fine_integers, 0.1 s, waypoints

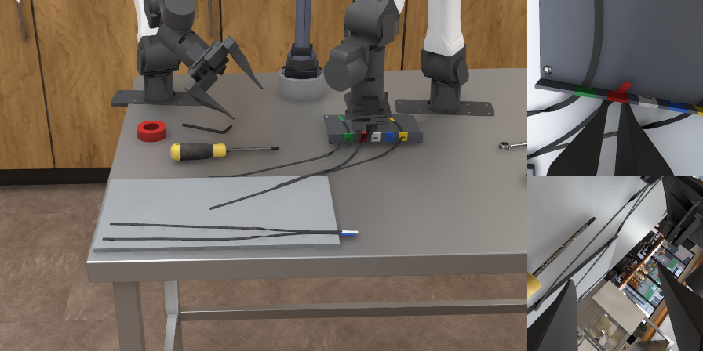R 253 -93 81, 46 75 -47, -42 65 63, 75. L 255 132 19, -1 2 -100, -13 99 2, 13. Camera 1754 105 754, -87 -9 -48, -10 99 -1
25274,-9295,8114,-2532,22484,10689,7500,25475,13207,1850,2066,-31259,-325,1274

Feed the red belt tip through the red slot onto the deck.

25252,-9284,8103,-2540,22487,10692,7500,25479,13216,2421,1903,-31201,-348,1274
